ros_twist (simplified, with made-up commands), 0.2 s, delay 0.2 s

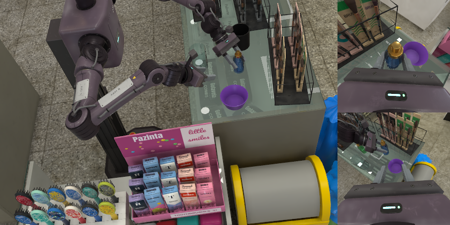R 501 -267 1324, 59 49 -64, 64 -77 0, 44. L 635 -80 1158, 50 -58 -64, -75 -66 1, 44. Camera 547 -1291 2503, -13 58 -80, 99 -1 -17

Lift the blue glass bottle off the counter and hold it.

right_twist: {linear: {x: 0.057, y: 0.043, z: -0.070}, angular: {x: 0.00, y: 0.00, z: 0.00}}
right_gripper: {position: 0.044}
left_twist: {linear: {x: -0.095, y: -0.202, z: 0.044}, angular: {x: 0.00, y: 0.00, z: -0.69}}
left_gripper: {position: 0.034}
